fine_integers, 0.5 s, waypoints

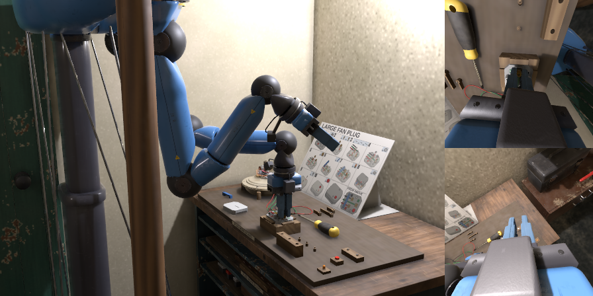R 462 -406 348, 70 -32 -64, -42 -91 0, 14. L 460 -176 83, 0 0 -100, -99 13 0, 11. Base. Camera -318 -1448 638, 40 89 -23, 91 -41 -2
46203,-40567,34823,26272,-5840,12291,1408,46015,-17611,8307,-20737,23576,-3,1079,0,0,0

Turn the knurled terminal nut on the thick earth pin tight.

46290,-40651,34814,26329,-5683,12266,1408,46010,-17667,8292,-4990,31003,5,679,-26,-13,-2
